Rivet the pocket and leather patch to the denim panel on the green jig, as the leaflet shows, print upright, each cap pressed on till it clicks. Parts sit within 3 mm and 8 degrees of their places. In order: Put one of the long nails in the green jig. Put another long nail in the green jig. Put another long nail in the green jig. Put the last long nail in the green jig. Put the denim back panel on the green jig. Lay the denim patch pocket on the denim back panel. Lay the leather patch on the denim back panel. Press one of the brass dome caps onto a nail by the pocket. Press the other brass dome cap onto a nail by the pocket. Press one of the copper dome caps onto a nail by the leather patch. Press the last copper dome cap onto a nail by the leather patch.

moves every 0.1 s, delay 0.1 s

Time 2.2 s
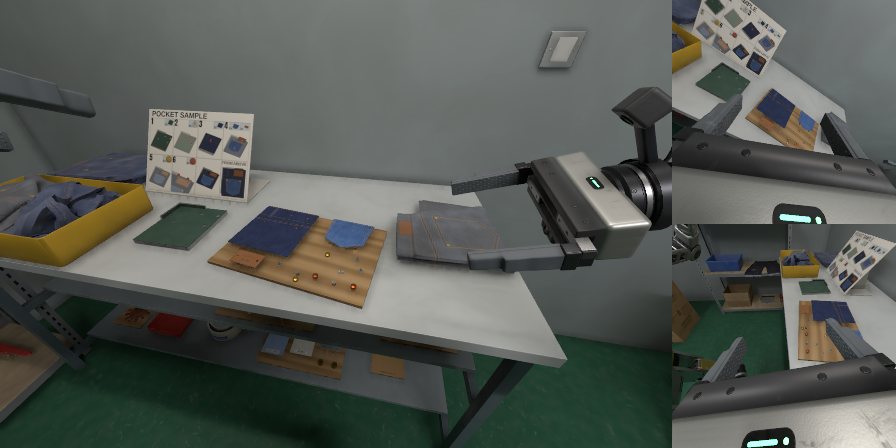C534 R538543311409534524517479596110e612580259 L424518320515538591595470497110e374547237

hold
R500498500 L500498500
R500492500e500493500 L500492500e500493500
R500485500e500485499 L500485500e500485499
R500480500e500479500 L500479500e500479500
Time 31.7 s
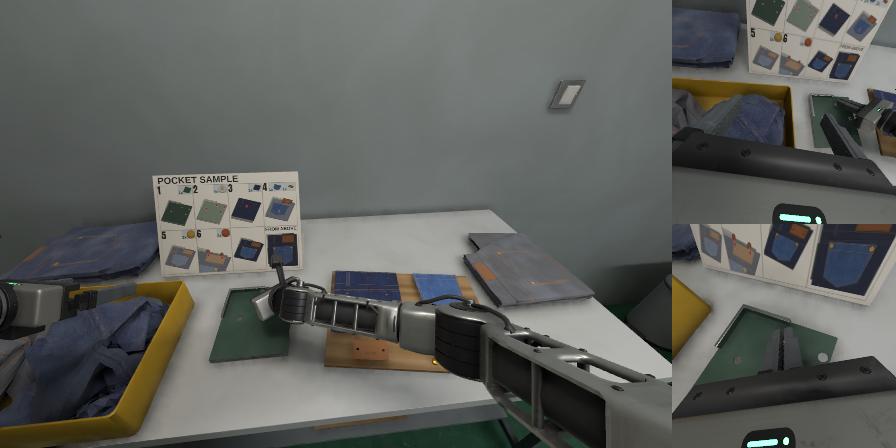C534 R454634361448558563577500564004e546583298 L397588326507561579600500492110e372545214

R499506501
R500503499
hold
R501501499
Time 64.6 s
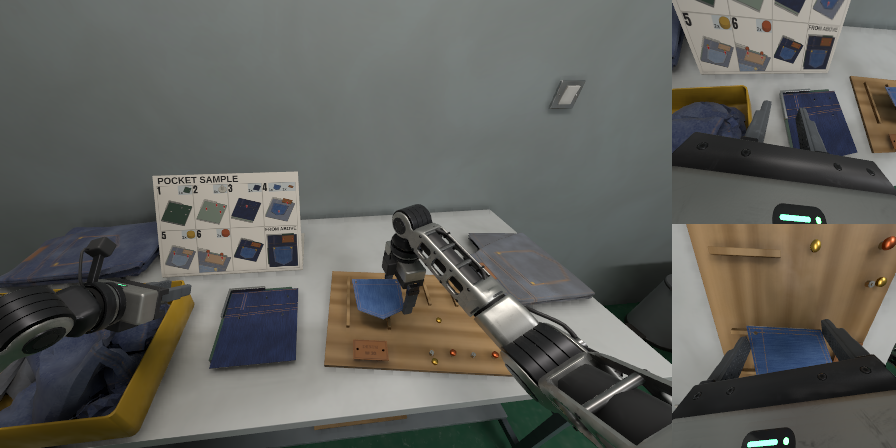C534 R537628354500600500522500402099e570588291 L422600336518561577597500478036e377564230

R449502484500498500500
R449503484500498500500
R450503484500498500500
R450504484500498501500
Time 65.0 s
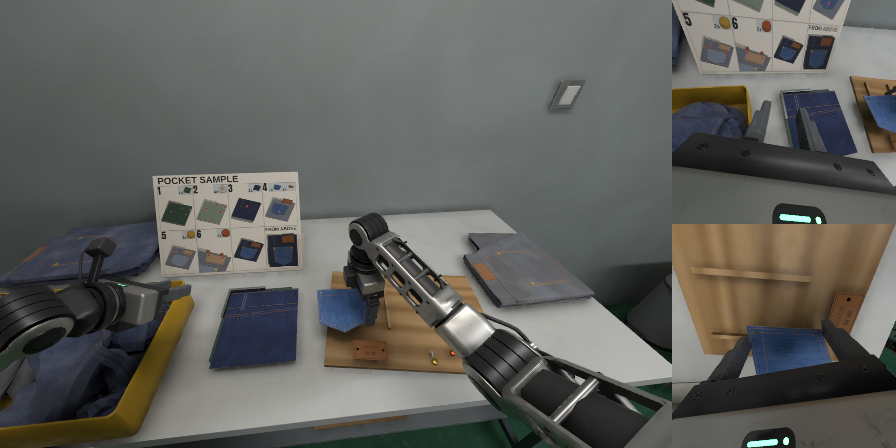C534 R514629347500600500525500403099e557591291 L422600336518561577597500478036e377565230

R450504484500498501500
R449504484500498500500
R449504484500498500500
R452504485501498500500
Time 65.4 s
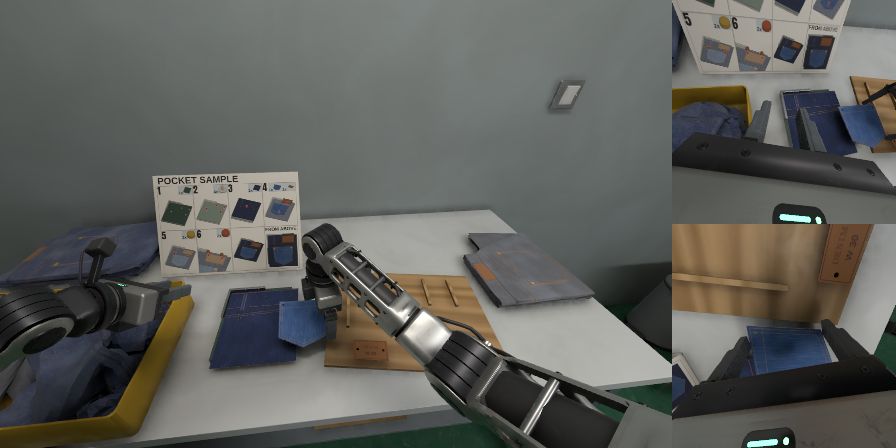C534 R492631339500600499527499404099e542590290 L422601336517561577597500478036e377565230

R457505486501498501500
R463504488
R470503491500499500500
R480502494
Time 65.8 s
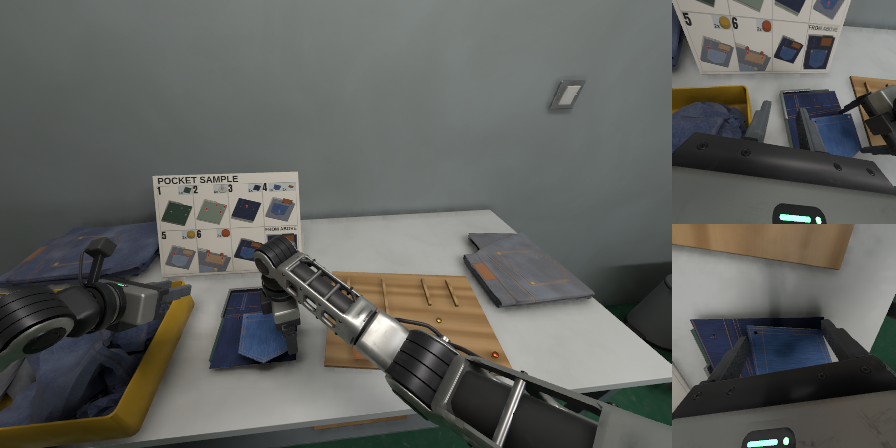C534 R473633333500600500530500405099e529587288 L422601336517561577597500478036e377565230

hold
hold
R500500500
hold
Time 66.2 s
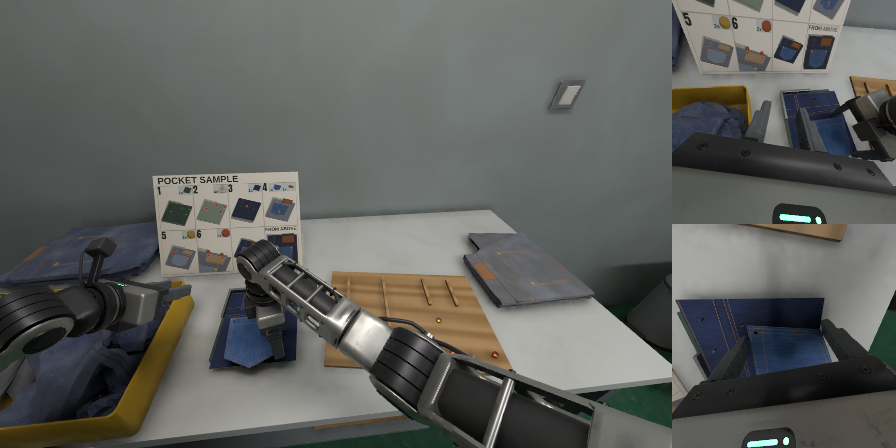C534 R468633332500600500530500405099e524585288 L422600336518561577597500478036e377565230

hold
hold
R500502510
R500504518
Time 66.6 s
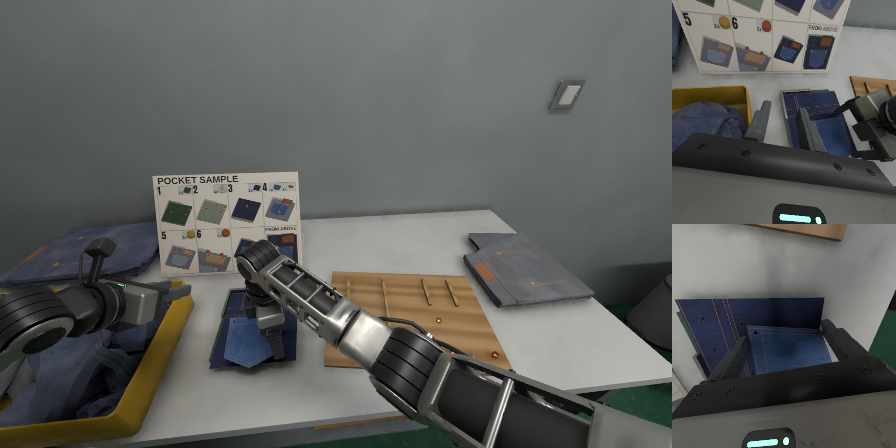C534 R467633332500600500530500405099e524585288 L422600336518561577597500478036e377565230

R500506516
R500508509
R499507504500499501500
R499505501
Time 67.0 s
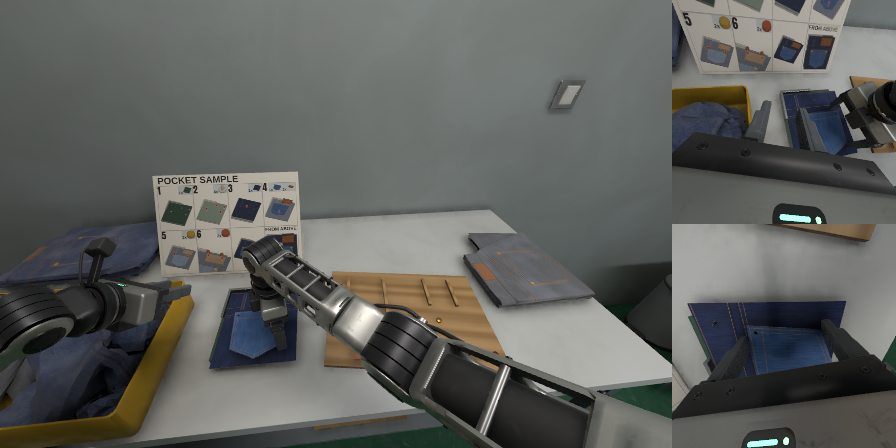C534 R467636338500600500531500405099e522580290 L422600336517561577597500478036e377565230

R500504500500500500500
R500504500
R500503500
hold
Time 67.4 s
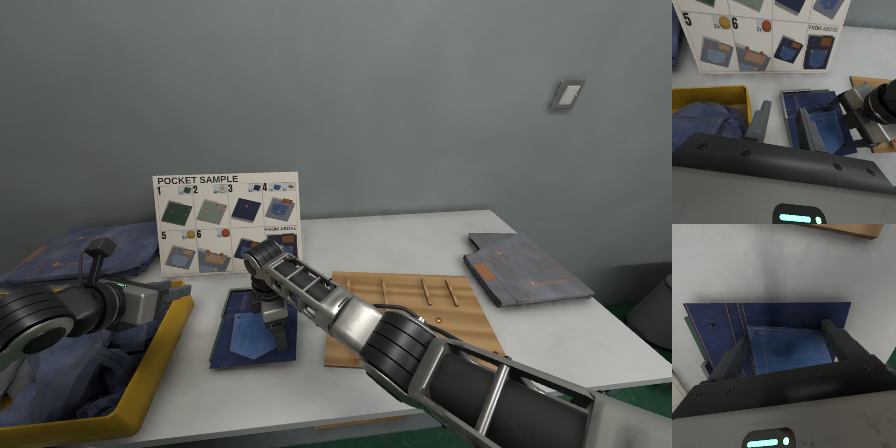C534 R467638338500600500531500405099e521579290 L422600336518561577597500478036e377565230

hold
hold
R500500500500500500511
hold
hold
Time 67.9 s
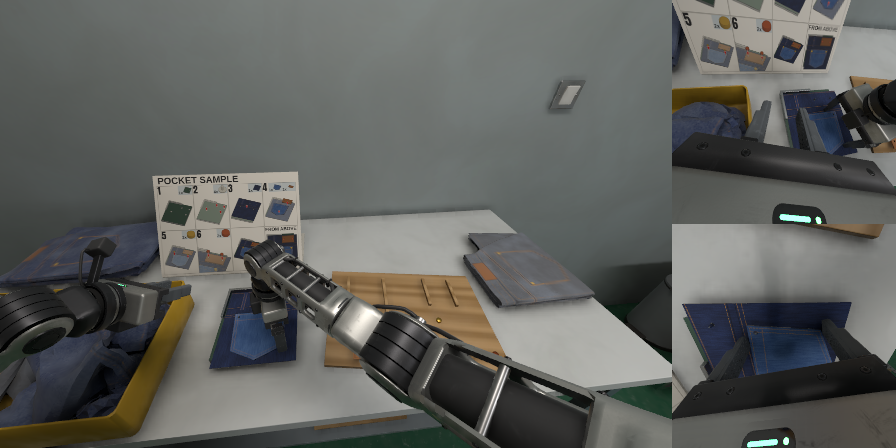C534 R467638338500600500531500405110e521580290 L422600336518561577597500478036e377565230

hold
R500494499
R500483496500499499500
R505480494502495497500
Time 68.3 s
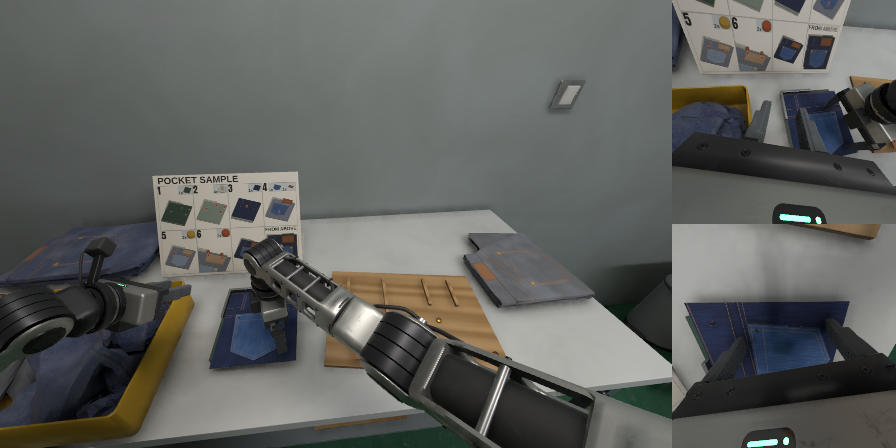C534 R467636338500600500531500405110e522580290 L422601336518561577597500478036e377565230

R512487493504490494500
R519494493505487492500
R522496492506486492500
R524496491505486492500
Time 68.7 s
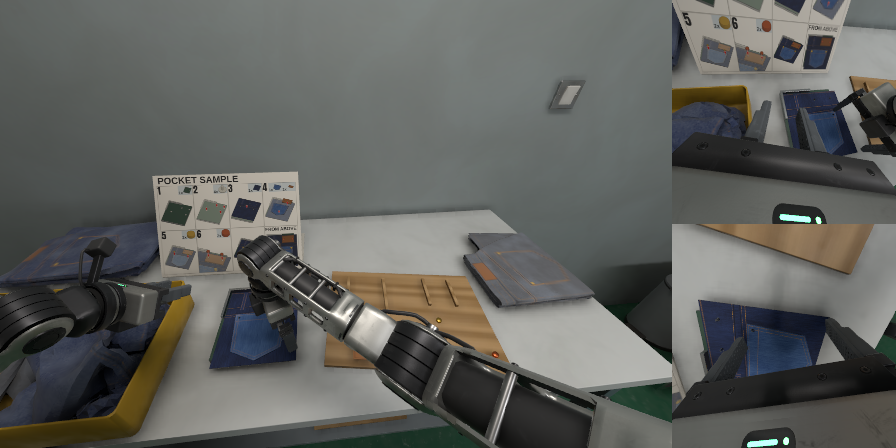C534 R473631335508599507546503411110e526584290 L422601336518561577597500478036e377565230

R524496491505486491500
R524496491506486491500
R523497491506486492500
R523497492505486492500
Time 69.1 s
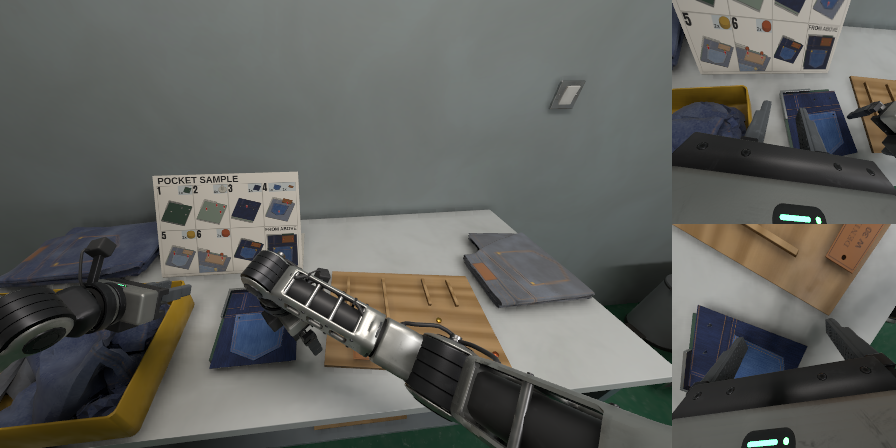C534 R484629331518596519564503423110e536589289 L422601336518561577597500478036e377564230

R523498492505487491500
R523499492506487492500
R523499492507486494500
R522499492508486495500
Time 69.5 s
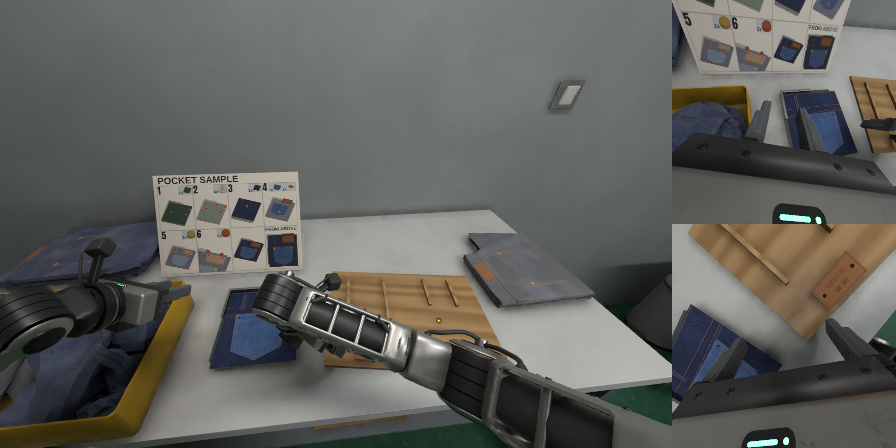C534 R494628327524591533579501439110e547592289 L422601336518561577597500478036e377564230

R521499492509486495500
R521499493509487496500
R521500492509487497500
R521501492509486497500
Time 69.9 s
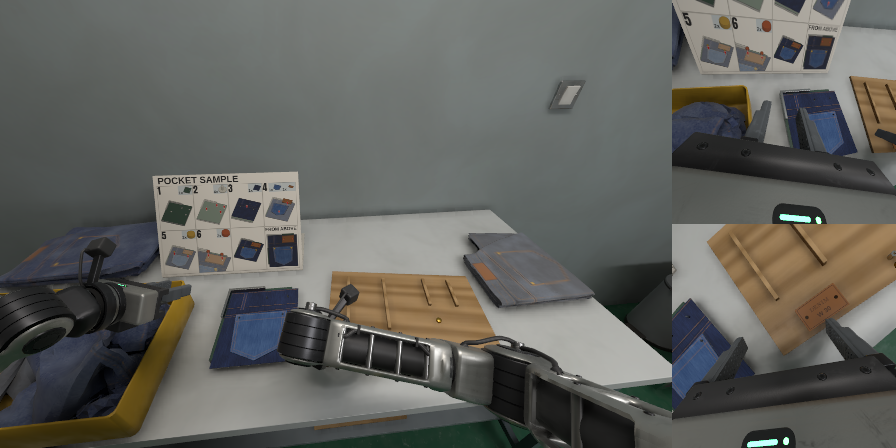C534 R503627323520584550590503457110e561593288 L422601336518561577597500478036e377564230

R521500492509486496500
R521500492509486496500
R521500492509486497500
R520501492509487497500
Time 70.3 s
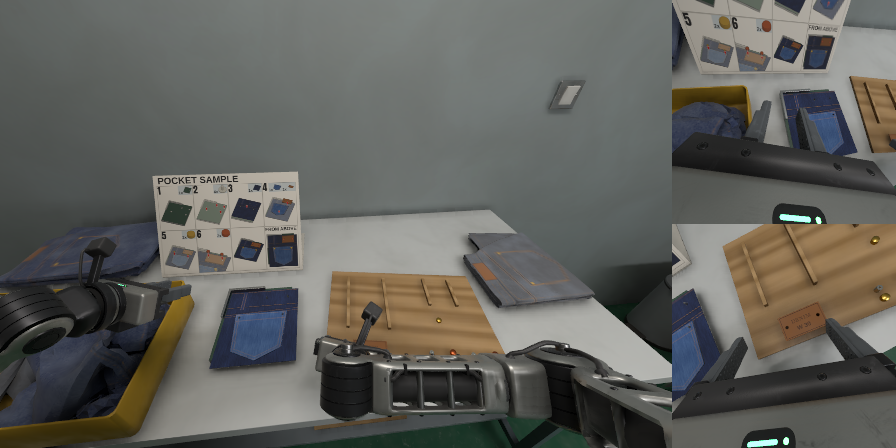C534 R513628320512575565598503479110e576591286 L422601336518561577597500478036e377564230

R519501492509488497500
R514501494507491497500
R506500497
R501500499500499500500
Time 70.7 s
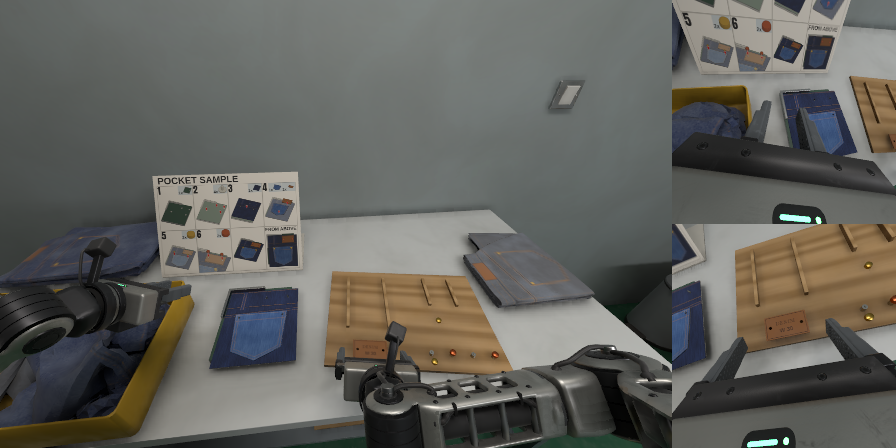C534 R520628317504567574600500495110e589587283 L422600336518561577597500478036e377564230

hold
hold
R500507508500500500480
R501514516
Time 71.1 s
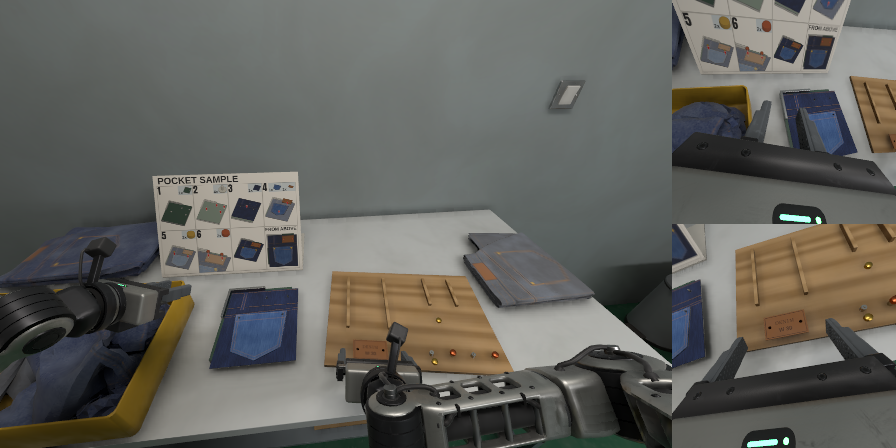C534 R520628317503567574600500495110e590587283 L422600336518561577597500478036e377565230

R502516518
R501514515
R500511511
R500508508
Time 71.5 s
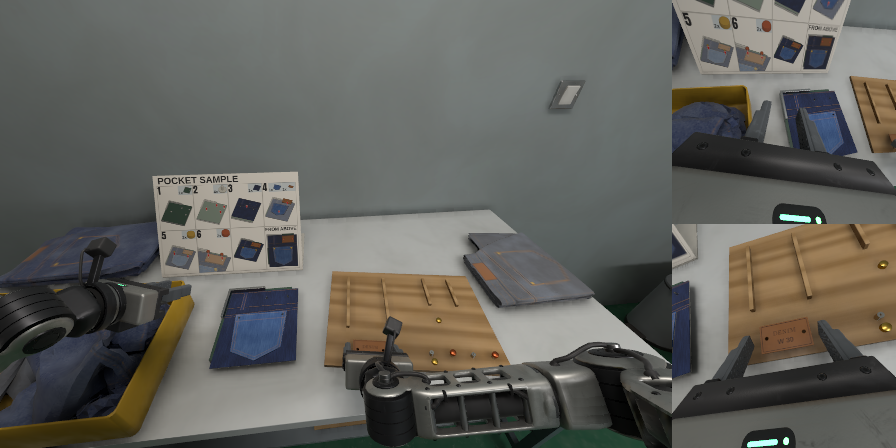C534 R520635324504567574600500495090e590587283 L422600336518561577597500478036e377565230

R501504504
R500501501
hold
R500500500
R500500500500501500481
hold
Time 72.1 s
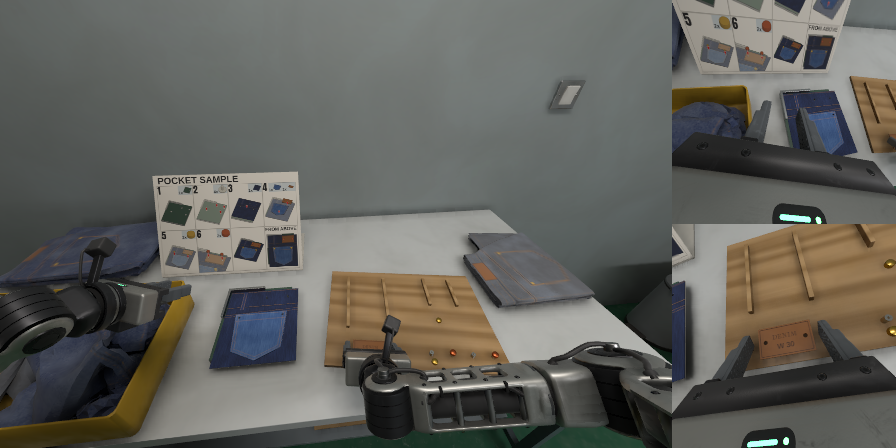C534 R520636326503567574600500495090e589587283 L422600336518561577597500478036e377565230

hold
hold
R500498500
R498486501
R494475504500499500500
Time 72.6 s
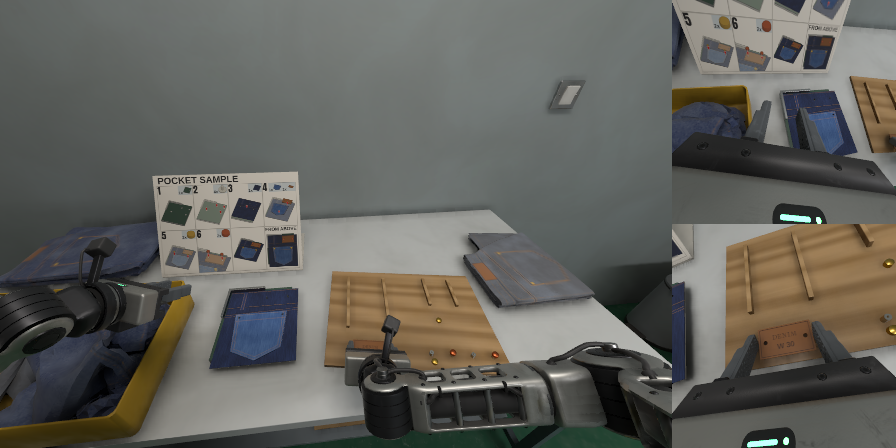C534 R520636326504567574600500494075e589587283 L422600336518561577597500478036e377565230

R479477511500498499500
R464486519500497499500
R456494523500496500500
R455498523500496501500
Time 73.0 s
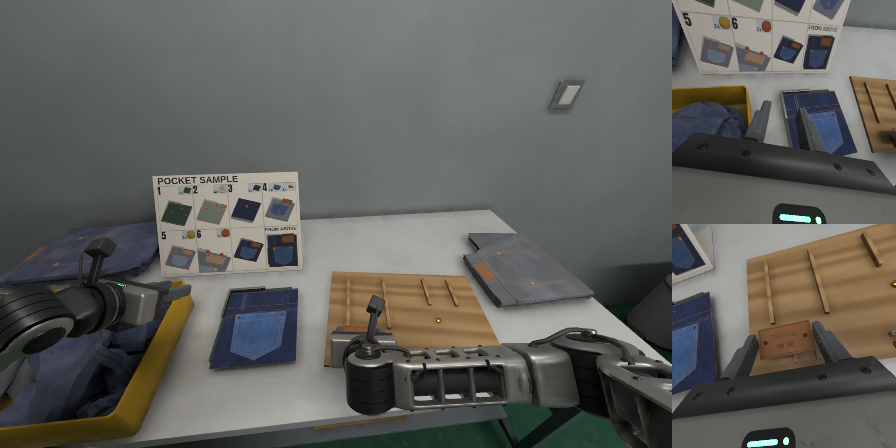C534 R511627330503567574600499497075e582586289 L422600336517561577597500478036e377565230

R456500523500496501500
R456503523500496500500
R456505523501496500500
R457506522501496501500
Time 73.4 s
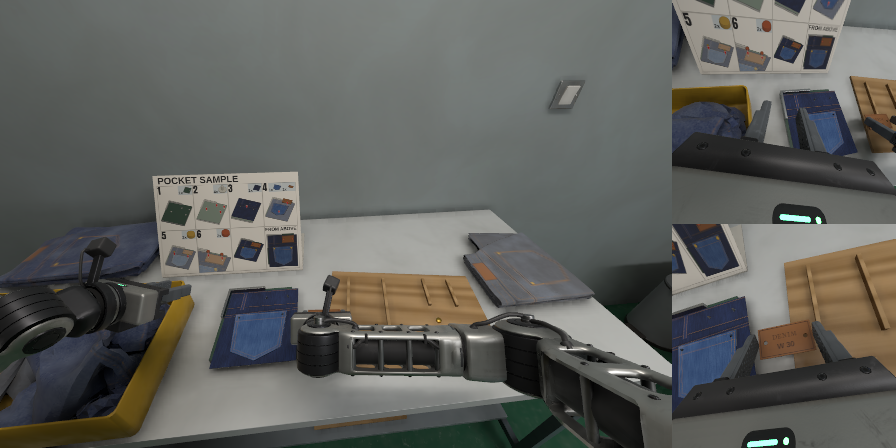C534 R492627341498567574600500503075e564586294 L422600336517561577597500478036e377565230

R461506520500496501500
R466506517500496500500
R472506514
R479505510500498501500
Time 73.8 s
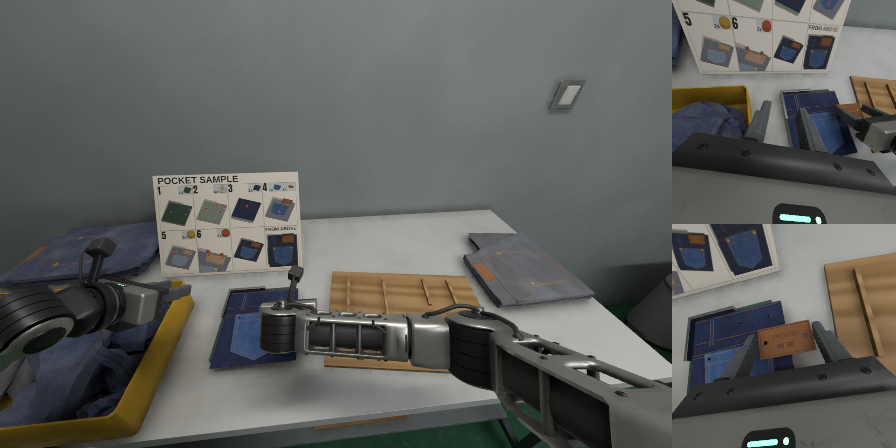C534 R475630350494567574600500508075e548585296 L422600336517561577597500478036e377565230

R489502506
hold
hold
hold
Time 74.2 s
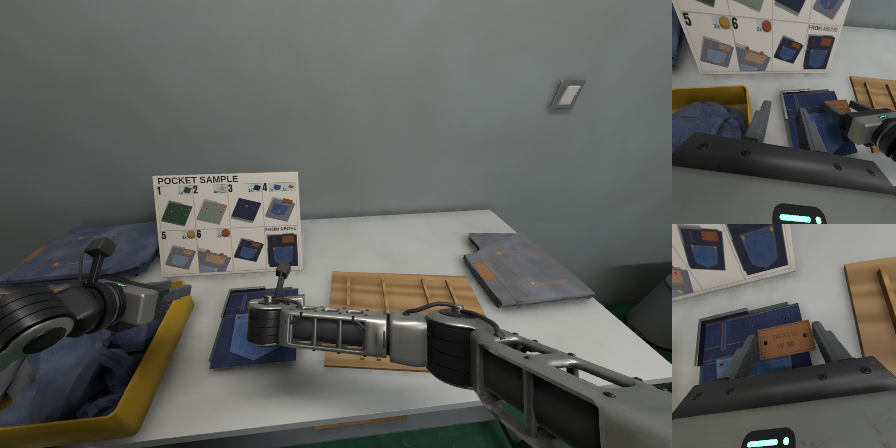C534 R469631353493567574600500510075e542584296 L422600336518561577597500478036e377565230

R493502509
R486503518500500499500
R484503520
R487503518
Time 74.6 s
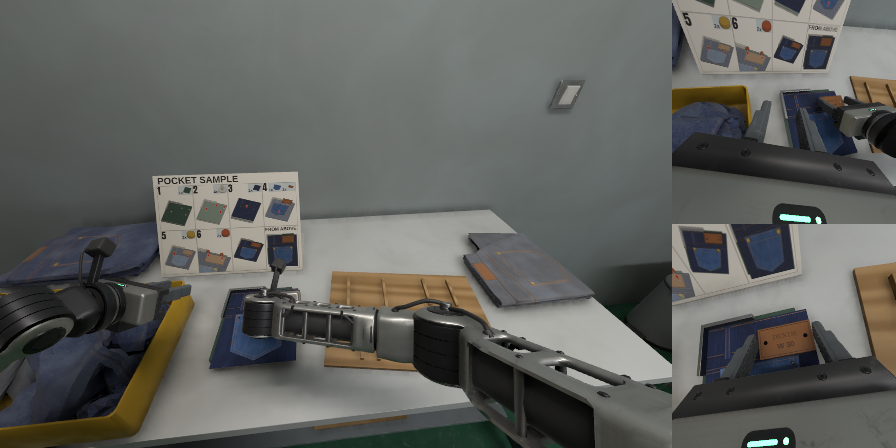C534 R465632358493567574600499510075e538582296 L422601336517561577597500478036e377565230

R491505512
R495508507
R498507503
R500505500
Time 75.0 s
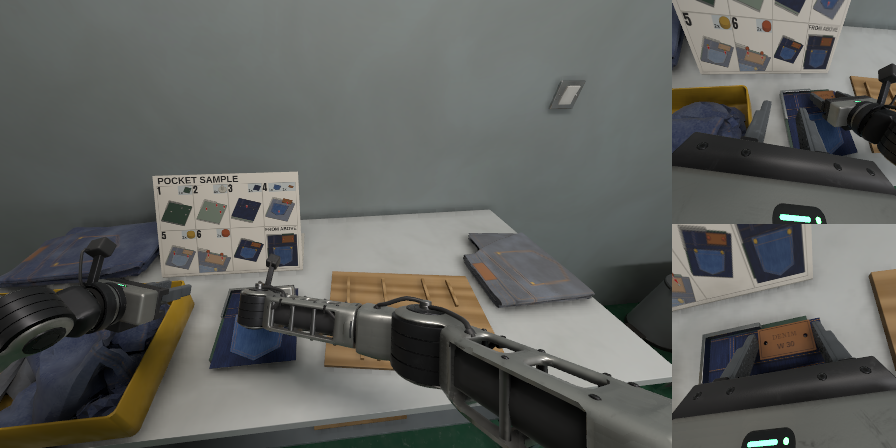C534 R461635363493567574600500510075e530580295 L422601336517561577597500478036e377565230

R500505500
R500505500
hold
hold
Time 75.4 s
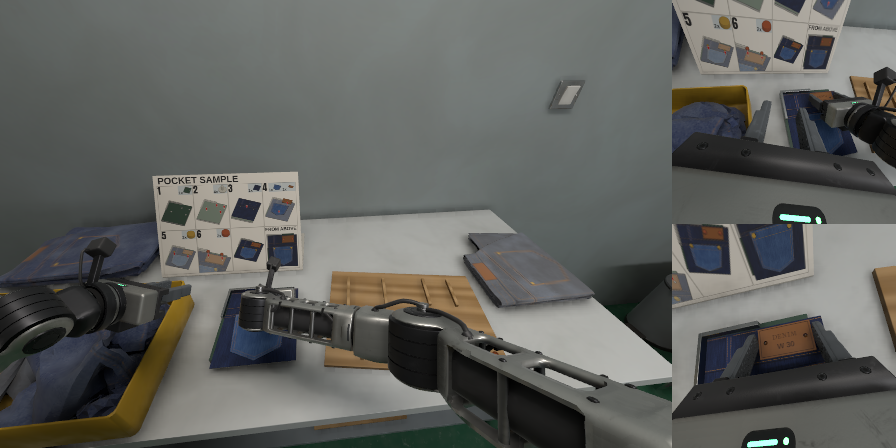C534 R461636363493567574600500510075e529580294 L422600336518561577597500478036e377565230

R500501500500500500515
hold
hold
hold
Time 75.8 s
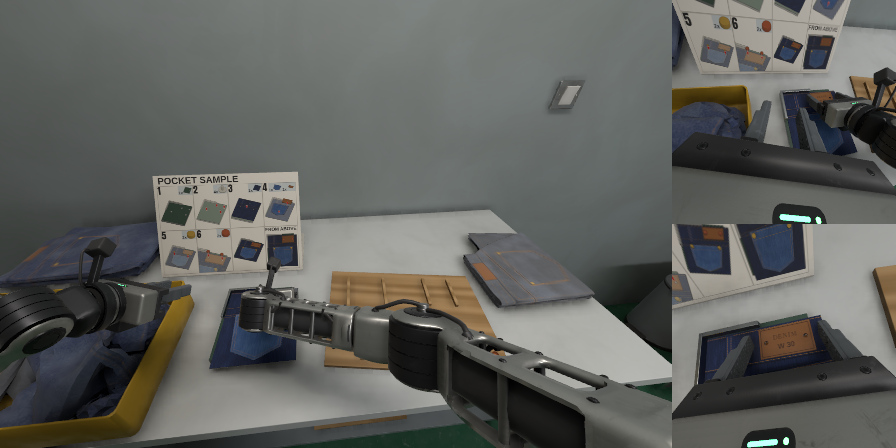C534 R461636363493567574600500510090e529581294 L422600336518561577597500478036e377565230

R503495497 L499499500
R508483492 L496497501
R520479490499501500500 L495495501
R536485489499502500500 L494494501
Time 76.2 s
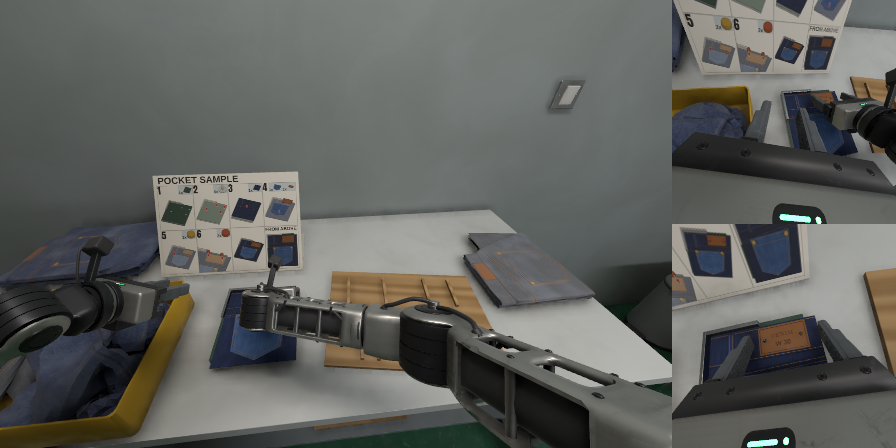C534 R464632360493567574600500510090e533581295 L421600336518561577597500478036e377564230

R547492488500502500500 L493494501500499500500
R550493488500502500500 L491493501
R550493488500503499500 L490493502
R550495488 L490493502500499500500
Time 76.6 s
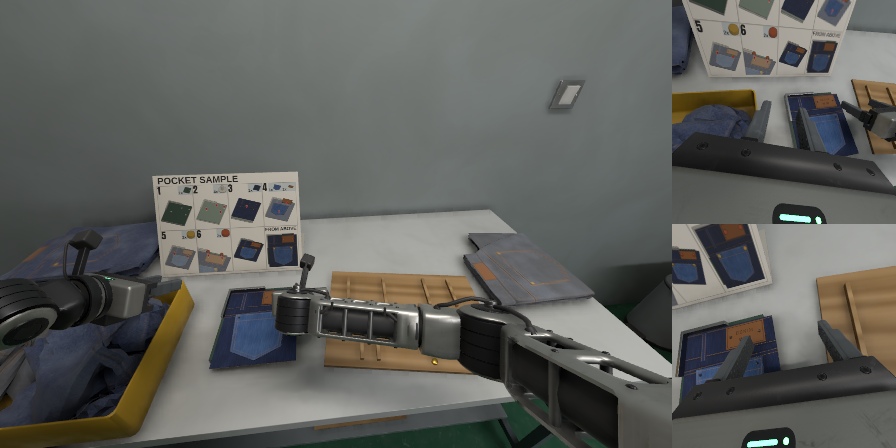C534 R484628355495567574600500507090e554583298 L417597337517561577598500478036e376562230

R550496488500502500500 L490493502
R550497488500503500500 L489492502500499500500
R550497488500503500500 L490493501500499500500
R550498488500502500500 L491494501500499500500
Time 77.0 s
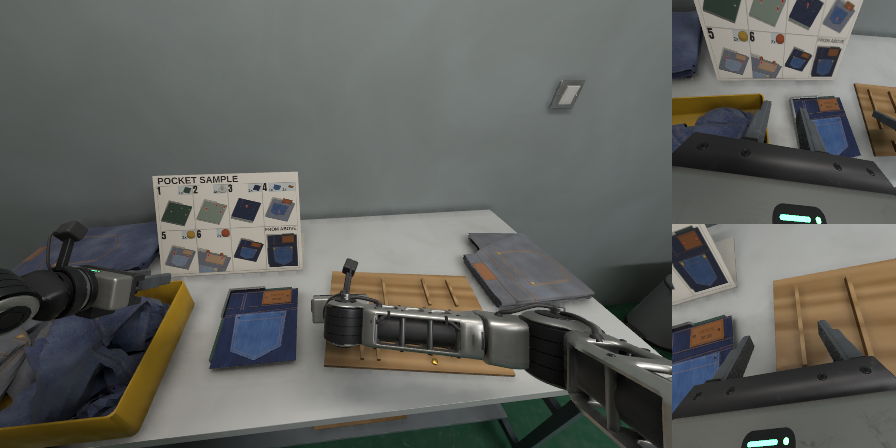C534 R506626349498567574600500503090e575583295 L413594337516561577598500480036e375559229

R550499488500502500500 L491494502500499500500
R550500488500503500500 L491494502
R550501488 L491495501500499500500
R550501488500502500500 L492496501
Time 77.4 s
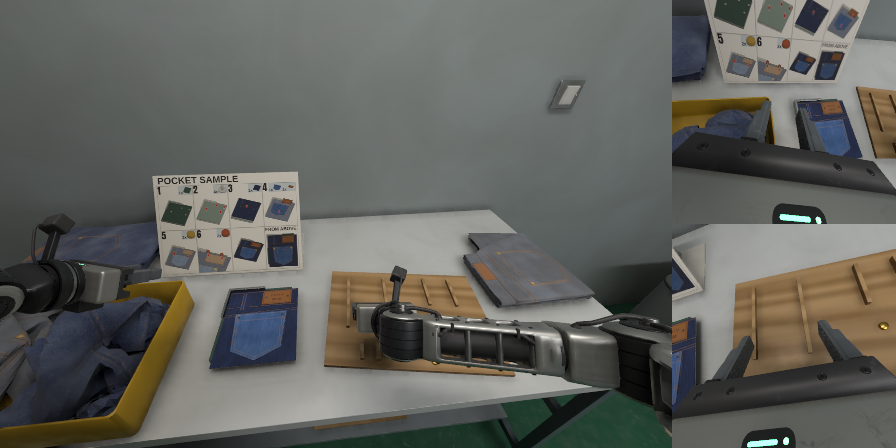C534 R528626343500567574600500500090e595578287 L409591338515561577598500481036e375557228

R549501488500503500500 L493496501
R549502488 L494496501500499500500
R546503488500502499500 L494496501
R542502489500502500500 L494497501
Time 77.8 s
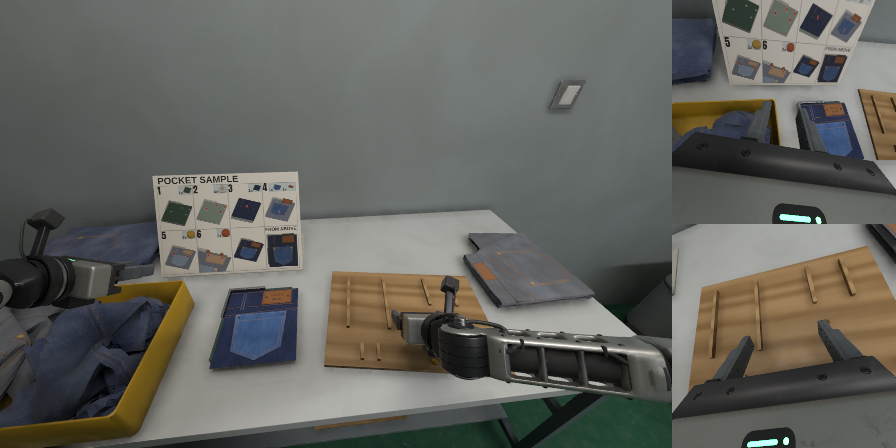C534 R550626338502567574600500497090e612569276 L406589339514561578598500482036e374556228

R535502491500502500500 L494498501
R528502493 L495498501
R519502495 L497498500
R509500498500501500500 L499499500500499500500
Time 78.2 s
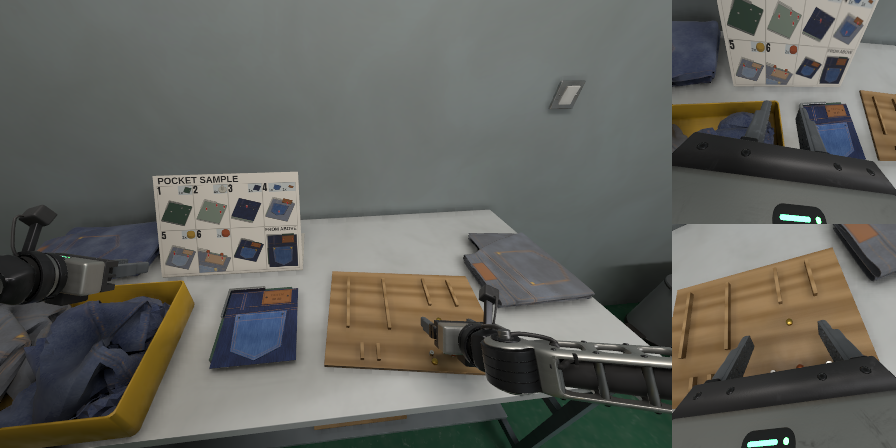C534 R564627334504567574600500495090e621559267 L403588339514561578598500482036e374555227

R502500500
L500501500
hold
hold
R500509510500500500460
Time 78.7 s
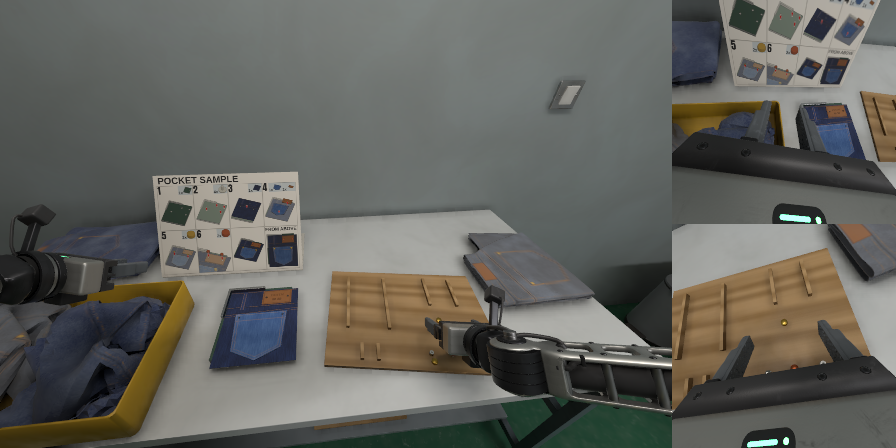C534 R565627334504567574600500494090e621558266 L403588339514561578599500483036e374555227

R500518521500500500460
R500520523500500500460
R501518520500500500462
R501514515
